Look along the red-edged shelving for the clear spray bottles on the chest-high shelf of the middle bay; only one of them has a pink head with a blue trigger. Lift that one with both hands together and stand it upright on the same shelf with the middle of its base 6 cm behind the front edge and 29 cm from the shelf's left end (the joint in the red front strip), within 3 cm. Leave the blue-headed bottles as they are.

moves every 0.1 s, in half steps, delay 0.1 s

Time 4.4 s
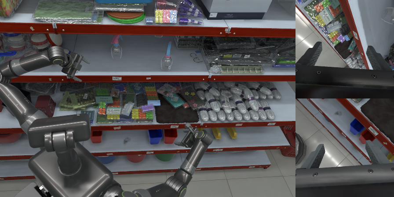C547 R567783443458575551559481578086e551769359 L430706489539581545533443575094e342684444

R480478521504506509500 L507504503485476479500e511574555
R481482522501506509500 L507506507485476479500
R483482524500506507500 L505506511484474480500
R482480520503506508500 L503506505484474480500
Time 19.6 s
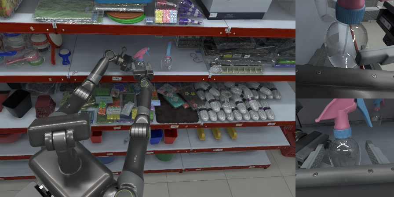C547 R505721533482502598598500518086e507724405 L507734533593537494493500400066e423740476

hold
hold
hold
R498496487500500500494
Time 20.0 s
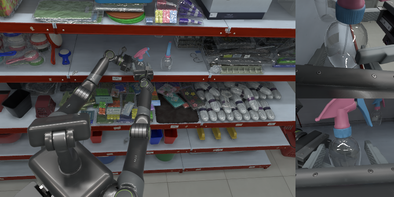C547 R505721533482502598598500518080e507725405 L507734533593537494493500400066e423740476

hold
R500496486500500500494
hold
R501498487500500500494
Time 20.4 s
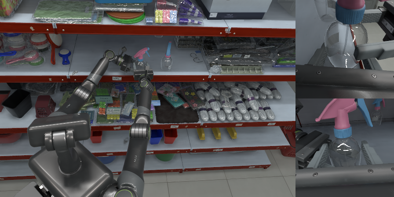C547 R505721533482502598598500518068e507725405 L507734533593537494493500400066e423740476

hold
hold
R501498487500500500494
hold
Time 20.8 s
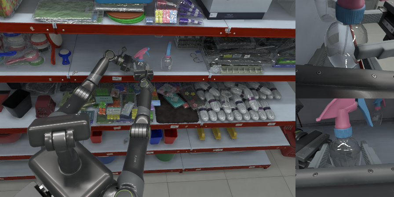C547 R505721533482502598598500518066e507725405 L508734533593537494493500400066e423740476

hold
R497486488 L497492495
R494476487 L491480494501498502500
R488460486502498499500 L488464493501496502500
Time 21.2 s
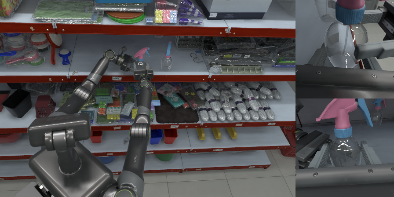C547 R504720533481502598598500519066e507724405 L507733533593537494494500400066e423740476

R486450483503498501500 L484454491500496500500
R483446482503498501500 L484450491502496499500
R486450483502498499500 L484454491502496499500
R490460485502498499500 L488464493
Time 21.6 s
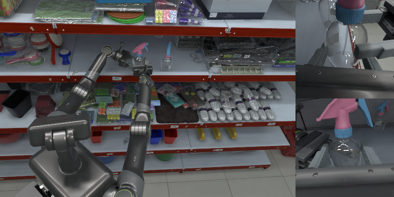C547 R501711533479502598598500521065e507722405 L504724533593537497497500400066e421737477

R494472487 L494476495500498500500
R497484488 L497488495
hold
hold
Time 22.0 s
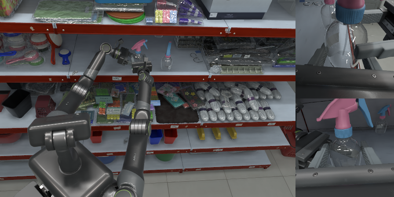C547 R500707533478502597597500522065e506718406 L503720533593537498498500400066e420735478

R494504485501500502500 L495508493
R490516485501498502500 L490520492501498502500
R485530486502496499500 L485534493500496500500
R483538485502496499500 L484542494502496499500
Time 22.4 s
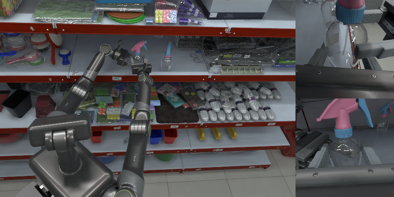C547 R499710532476502597597501524065e506719406 L502723533593538499499500400066e419737478

R483540485 L484544494502496499500
R485536486502498499500 L485540493500496500500
R490524485502498499500 L491528494
R495512486 L495516493
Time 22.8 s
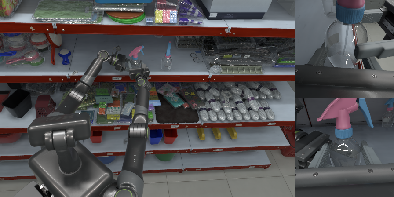C547 R496719532474502596596500526065e505725405 L499732533593537502502500400066e414744476

R500506486 L498508494
R500500486 L500504493
hold
hold
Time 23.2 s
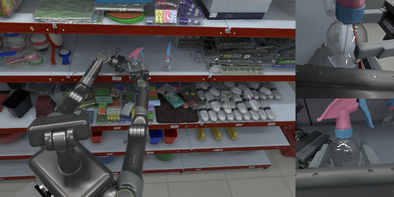C547 R496721532473501596596499527065e505726405 L499734533593537502502500400066e413746476

hold
R499500488498500501521
hold
L499502496501500502500
hold
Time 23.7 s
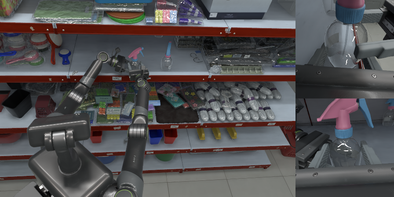C547 R496721532473502596596500527069e505726405 L499734532593537502502500400066e413746476

L501502497
hold
R502496482
R507494471497498499500
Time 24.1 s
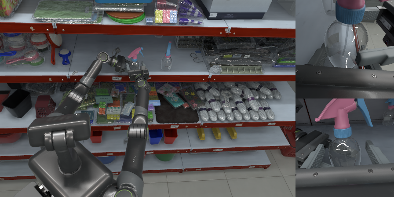C547 R496721532473502596596500527086e505726405 L498734532593537502502500400066e413746476

R512494458494496499500
R520492445494496499500
R525492444491496497500
R525490449484494494500
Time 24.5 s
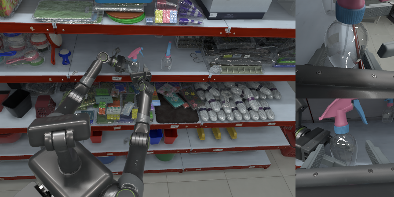C547 R500720524471506596596500529086e507739402 L498734532593537502502500400066e413746476

R528486452478492493503
R533484456477492491500
R532482459474492491505
R532484459473494489500
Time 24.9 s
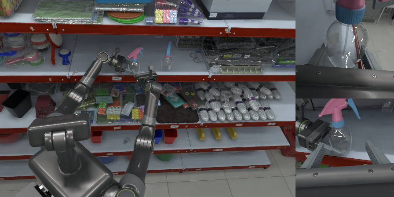C547 R506717514468523592594500533088e513741400 L499734532593537502502500400066e413746476

R533484456473494489500
R533484456473492489500
R529484461477494491503
R521488471483496492500
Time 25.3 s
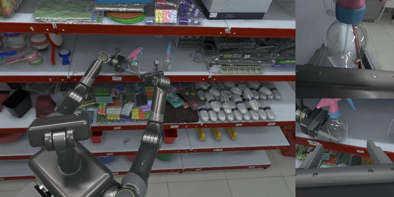C547 R513714505466544583593500538094e521733400 L499734532593537502502500400066e413746476

R512492482489498495500
hold
R501500494
hold
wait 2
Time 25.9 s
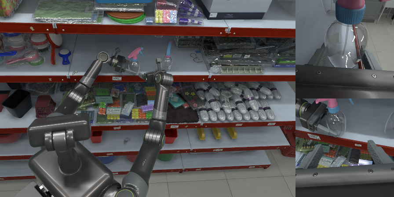C547 R516713503466550580592500539094e524729400 L499734532593537502502500400066e413746476

hold
R499500498
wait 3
L487502502498496501500
L472504505498490501500
